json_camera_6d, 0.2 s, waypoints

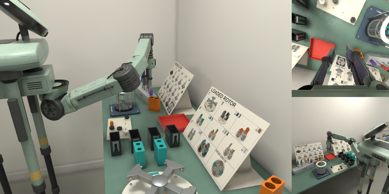R 12 -83 1261, 3 93 36, -49 -30 82, 33. Base. Camera 624, -3 -93 -36
{"arm": {"position": [0.012, -0.083, 1.261], "rotation": [-0.871, 0.197, -0.450, -0.490, -0.299, 0.819], "gripper": 0.033}, "base": [0.000, 0.000, 0.000]}

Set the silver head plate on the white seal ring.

{"arm": {"position": [0.013, -0.082, 1.259], "rotation": [-0.871, 0.197, -0.449, -0.490, -0.302, 0.818], "gripper": 0.033}, "base": [0.027, -0.036, -0.104]}
